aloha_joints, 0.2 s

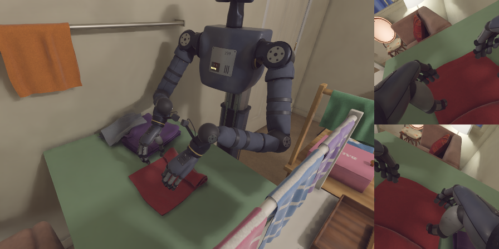R joints 25 18 -46 106 7 -81 64, 517 -40 885, 1 25 -97, 99 -17 -3, 52, tips 14 14 124, 21 80 125, 4 80 125, -13 81 122, -28 83 110. L joints 23 22 -32 102 27 -71 31, 540 96 886, -7 -24 -97, -98 17 3, 52, tips 15 -13 124, 21 -80 125, 4 -80 125, -13 -81 121, -28 -83 109. Torso joints 770. Base. Camera 918 458 1441, -66 -54 -53, -64 76 3
[0.396, 0.390, -0.555, 1.784, 0.473, -1.245, 0.542, 0.54, 0.015, -0.013, 0.124, 0.021, -0.080, 0.125, 0.004, -0.080, 0.125, -0.013, -0.081, 0.121, -0.028, -0.083, 0.109, 0.431, 0.311, -0.799, 1.856, 0.116, -1.409, 1.120, 0.54, 0.014, 0.014, 0.124, 0.021, 0.080, 0.125, 0.004, 0.080, 0.125, -0.013, 0.081, 0.122, -0.028, 0.083, 0.110, 0.770, 0.000, 0.000, 0.000]

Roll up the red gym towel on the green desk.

[0.458, 0.349, -0.561, 1.670, 0.465, -1.171, 0.501, 0.57, 0.015, -0.013, 0.124, 0.021, -0.081, 0.125, 0.004, -0.081, 0.125, -0.013, -0.082, 0.121, -0.028, -0.084, 0.109, 0.489, 0.306, -0.800, 1.760, 0.112, -1.333, 1.101, 0.57, 0.015, 0.013, 0.124, 0.021, 0.081, 0.125, 0.004, 0.081, 0.125, -0.013, 0.082, 0.122, -0.028, 0.084, 0.110, 0.770, 0.000, 0.000, 0.000]
